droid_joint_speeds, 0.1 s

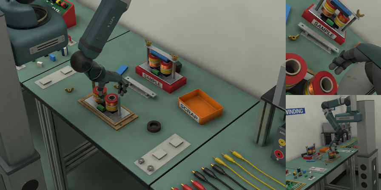R joints 8 86 132 -75 1, 328 -19 93, 0 1 -100, 99 -15 0, 62, tips 16 9 124, 24 85 125, 7 86 125. Torso joints 935. Base. Camera -419 -1095 1136, 50 60 -62, 76 -65 -1

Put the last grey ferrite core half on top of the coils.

[-0.11, -0.44, 0.19, 0.22, 0.13, 0.36, 0.000, 0.000, 0.000, 0.000, 0.000, 0.000, 0.000, 0.000, 0.000, 0.000, 0.000, 0.000, 0.00]
